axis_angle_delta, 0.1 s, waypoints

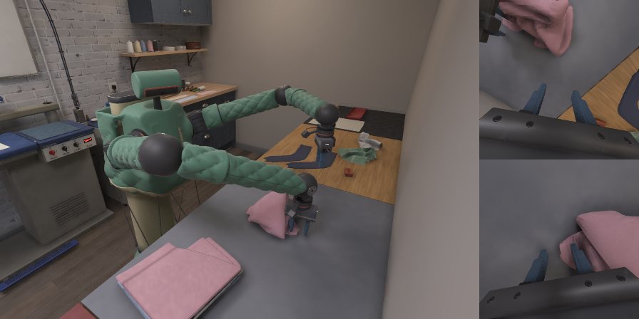R 847 -71 21, 0 0 -100, -99 -14 0, 44. L 838 169 213, 0 0 -100, -46 89 0, 49. Base. Camera 1043 -835 709, -46 76 -45, 85 52 0

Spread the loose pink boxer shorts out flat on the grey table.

right position: 0.0 0.0 -0.8; rotation: 0.31 -0.87 0.38 0.2
left position: -0.1 0.0 0.0
base: 0.0 0.0 0.0
